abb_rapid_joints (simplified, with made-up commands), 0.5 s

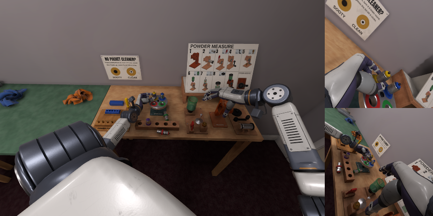R joints 58 1 -46 68 82 -69 -47, 578 149 1055, -1 34 -94, -1 94 34, 96, tips 15 -12 123, 21 106 124, 4 106 125, -13 107 122, -28 104 102. L joints -12 24 22 91 49 -5 64, 540 519 926, 93 -34 -13, -34 -94 3, 10, tips 15 -29 125, 15 -64 126, 7 -45 62, -10 -43 56, -22 -42 51. Torso joints 773. Base. Head 42 47. Camera 110 54 1484, 51 46 -73, 67 -74 0
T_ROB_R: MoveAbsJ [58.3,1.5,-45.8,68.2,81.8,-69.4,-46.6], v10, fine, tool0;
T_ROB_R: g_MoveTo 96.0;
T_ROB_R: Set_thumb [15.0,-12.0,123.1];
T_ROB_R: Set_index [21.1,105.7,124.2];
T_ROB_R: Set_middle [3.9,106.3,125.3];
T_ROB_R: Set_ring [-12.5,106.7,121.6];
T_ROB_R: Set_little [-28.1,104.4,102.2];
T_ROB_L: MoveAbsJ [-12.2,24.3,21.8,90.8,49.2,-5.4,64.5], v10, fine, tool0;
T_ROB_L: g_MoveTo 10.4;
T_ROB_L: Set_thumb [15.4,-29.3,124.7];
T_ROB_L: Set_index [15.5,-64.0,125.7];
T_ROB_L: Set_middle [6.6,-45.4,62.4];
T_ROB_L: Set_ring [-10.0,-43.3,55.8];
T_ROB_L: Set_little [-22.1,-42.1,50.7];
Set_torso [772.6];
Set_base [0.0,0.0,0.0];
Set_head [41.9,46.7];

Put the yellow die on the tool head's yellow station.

T_ROB_R: MoveAbsJ [58.3,1.5,-45.7,68.1,81.9,-69.4,-46.7], v10, fine, tool0;
T_ROB_L: MoveAbsJ [-7.5,12.8,33.3,101.7,30.5,-29.7,69.2], v100, fine, tool0;
T_ROB_L: g_MoveTo 19.7;
T_ROB_L: Set_thumb [15.0,-21.5,124.8];
T_ROB_L: Set_index [15.0,-70.9,126.1];
T_ROB_L: Set_middle [6.6,-45.4,64.4];
T_ROB_L: Set_ring [-10.0,-42.3,57.8];
T_ROB_L: Set_little [-22.1,-41.1,51.7];
Set_base [-0.1,0.1,0.0];
Set_head [41.8,46.7];
